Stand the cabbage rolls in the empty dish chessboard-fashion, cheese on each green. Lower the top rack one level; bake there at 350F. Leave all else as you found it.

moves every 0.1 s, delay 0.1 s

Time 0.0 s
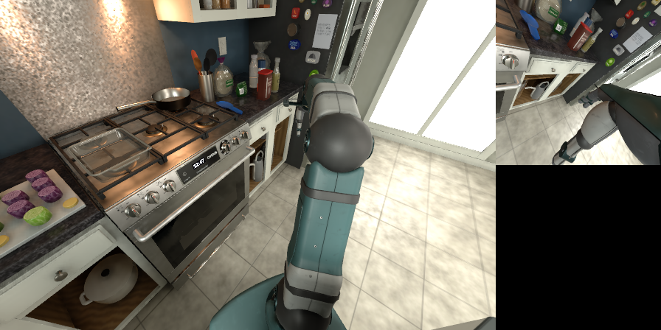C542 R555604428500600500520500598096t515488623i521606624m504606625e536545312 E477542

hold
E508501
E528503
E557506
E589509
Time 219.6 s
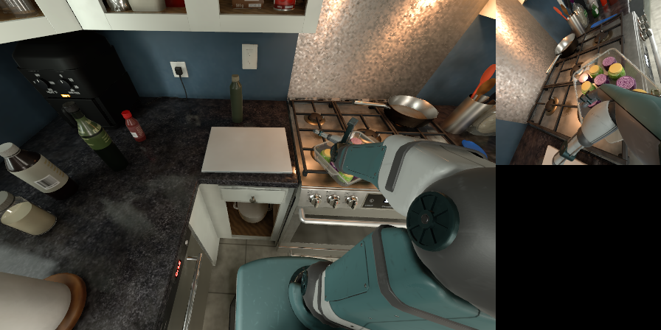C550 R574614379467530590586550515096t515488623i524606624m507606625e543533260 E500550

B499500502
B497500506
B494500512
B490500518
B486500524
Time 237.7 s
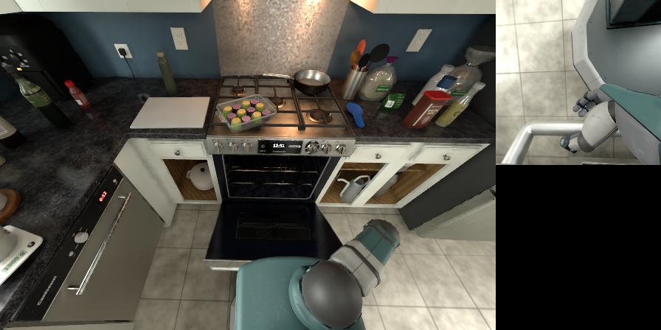C550 R605782297568546557471588463048t516513624i524576625m506576626e609654303 E500550

R475479480501502499500t501509500
R477472481502502498500
R490461488503503494500t498499500
R504452495505503491500t498497500
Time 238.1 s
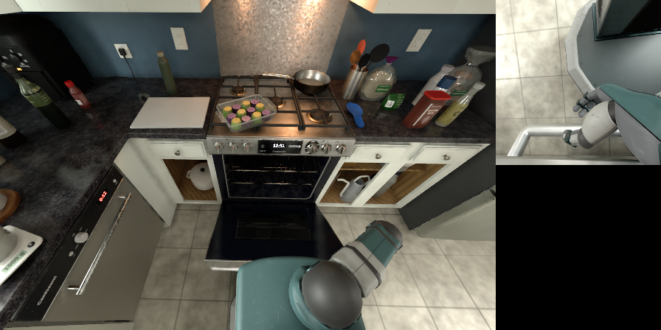C550 R597769290572542556473590466040t517521624i524576625m506576626e612652301 E500550

R510447500506503489500
R510447505507501489500t499498500
R504454518506494490500
R498464533505486492500
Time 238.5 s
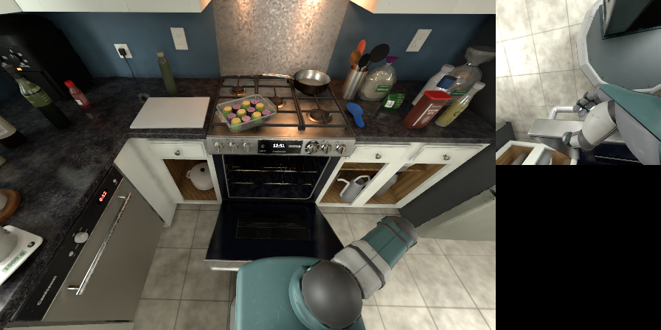C550 R600747293576527560487596474043t516518624i524576625m506576626e614641304 E500550

R492476544504482494500
R487484550503480496500
R483489551502478496500
R480490550500476494500
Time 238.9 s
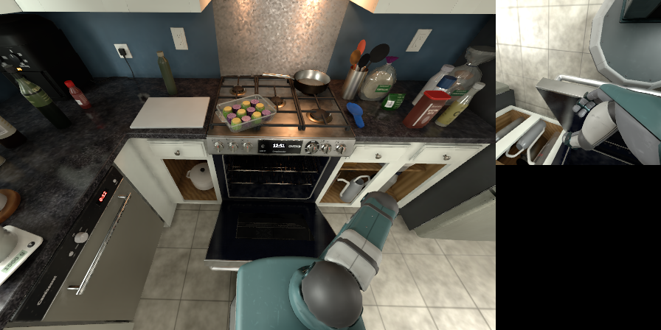C550 R595739314556519580501597476044t515518624i524576625m506576626e600633323 E500550

R474492544498473490500
R468494537496470486500
R465497527495468482500
R463499520494467480500
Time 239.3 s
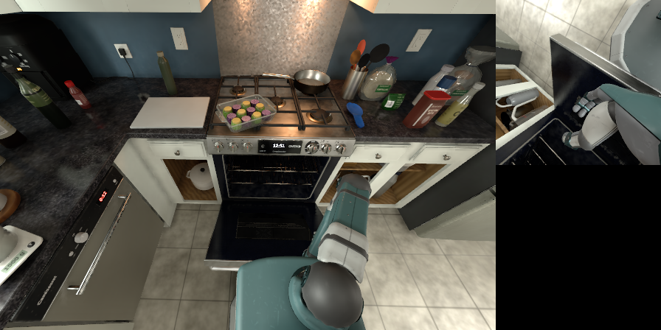C550 R581736331521517596530593478044t515518624i524576625m506576626e584632335 E500550

R462499516495467479500
R463499516496468478500
R463499517496468477500
R464498518497468477500
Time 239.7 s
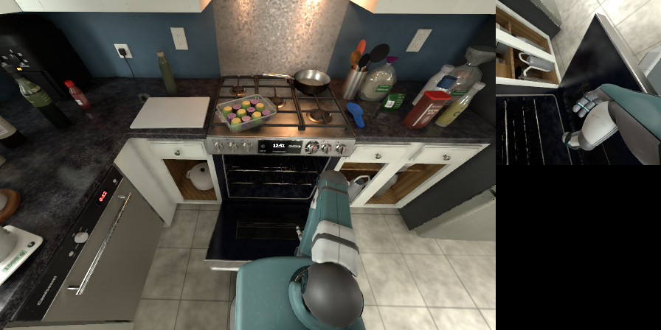C550 R566736337485522596562578492044t515518624i524576625m506576626e573634340 E500550

R468498521498470476500
R473498526500471474500
R481497532501473472500
R487497536502475470500
